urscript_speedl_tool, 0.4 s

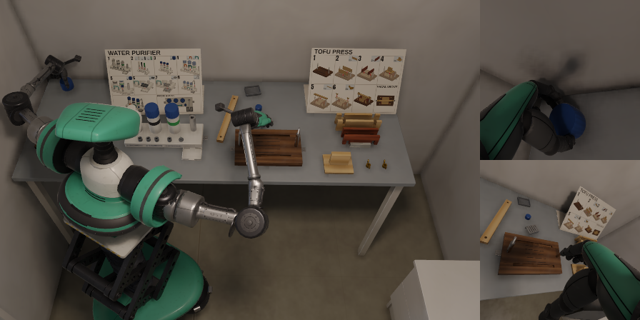R 62 1227 1026, 0 100 0, 51 0 86, 96, tips 15 -12 123, 21 106 124, 4 106 125, -13 107 122, -28 104 102. L -829 1490 1565, 0 100 -1, 49 -1 -87, 51, tips 15 -12 124, 24 -78 125, 6 -78 125, -10 -40 61, -21 -39 56. Base. Camera 1533, 1 80 59, 100 -1 0

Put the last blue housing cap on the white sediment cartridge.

speedl(in_tool([0.000, 0.000, 0.000, 0.00, 0.00, 0.00]), a=5) # right
rq_move(0) # right
set_thumb([0.000, 0.000, 0.000]) # right
set_index([0.000, 0.000, 0.000]) # right
set_middle([0.000, 0.000, 0.000]) # right
set_ring([0.000, 0.000, 0.000]) # right
set_little([0.000, 0.000, 0.000]) # right
speedl(in_tool([0.080, 0.115, -0.176, 0.00, 0.00, 0.20]), a=5) # left
rq_move(159) # left
set_thumb([0.000, 0.000, 0.000]) # left
set_index([0.000, 0.000, 0.000]) # left
set_middle([0.000, 0.000, 0.000]) # left
set_ring([0.000, 0.000, -0.004]) # left
set_little([-0.002, 0.000, -0.002]) # left
set_base([0.000, 0.000, 0.000])
